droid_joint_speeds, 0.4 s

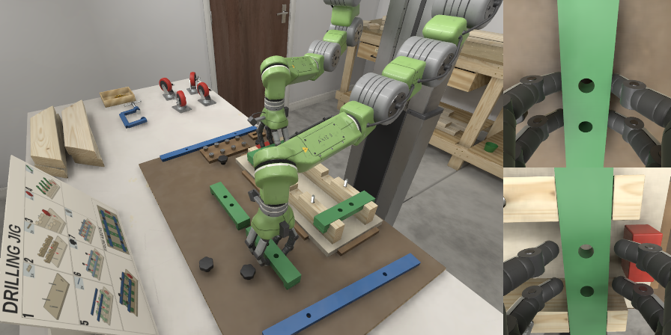R joints -21 -27 87 41 135 127 -114, 452 -56 948, 0 0 -100, 1 -100 0, 45, tips 19 -31 146, 18 31 146, -18 31 146, -18 -31 146. L joints 6 45 16 25 33 -104 27, 667 256 900, 0 0 -100, -100 0 0, 31, tips 18 23 146, 18 -25 146, -18 -24 146, -18 23 146. Torso joints 791. Base. Camera 920 598 1481, -40 -68 -61, -86 52 -1

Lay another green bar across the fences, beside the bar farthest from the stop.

[0.05, 0.43, -0.15, -0.08, -0.23, 0.36, 0.49, 0.61, 0.000, 0.000, 0.000, 0.000, 0.000, 0.000, 0.000, 0.000, 0.000, 0.000, 0.000, 0.000, -0.10, -0.83, 0.95, 0.42, 0.43, -0.80, 0.01, 0.87, 0.000, 0.001, 0.003, 0.000, 0.000, 0.000, 0.000, 0.000, 0.000, 0.000, 0.000, 0.000, 0.003, 0.000, 0.000, 0.000]
